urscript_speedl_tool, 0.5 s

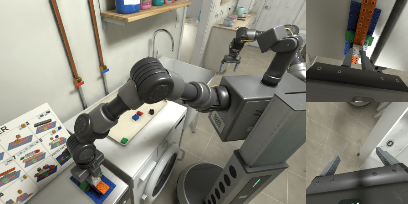R 609 592 1140, 0 100 0, -99 0 -15, 110. L -214 651 307, 0 100 0, 55 0 83, 25. Base. Camera 733, 2 63 77, 100 -3 0

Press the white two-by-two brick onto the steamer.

speedl(in_tool([0.000, 0.000, 0.000, 0.00, 0.00, 0.00]), a=5) # right
rq_move(0) # right
speedl(in_tool([0.001, 0.002, -0.027, 0.01, 0.00, 0.00]), a=5) # left
rq_move(163) # left
set_base([0.000, 0.000, 0.000])
